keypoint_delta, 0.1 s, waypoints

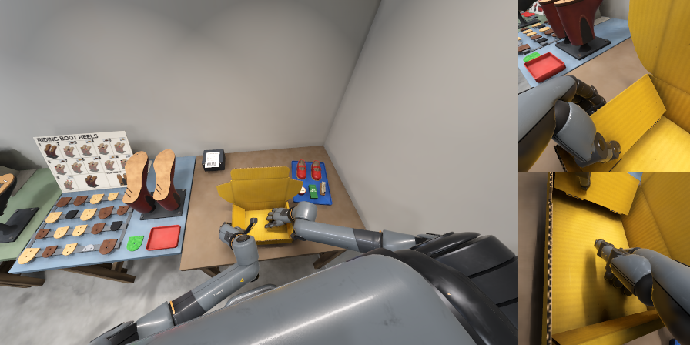R 106 799 311, 13 99 -7, -82 15 55, 0, tips 67 95 80, 27 81 105, 6 82 108, -16 79 106. L -102 752 280, 18 89 42, 95 -5 -30, 41, tips 18 -18 123, 26 -75 124, 6 -76 124, -15 -71 121. Base. Head -17 52. Camera 805, 0 78 62, 100 0 0

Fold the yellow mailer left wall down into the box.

R499514502505497490505499490i500500499m500518507r500500500 L498516496485501507503500496t499494499i500508499m500503500r500502500 B500500500 E501500
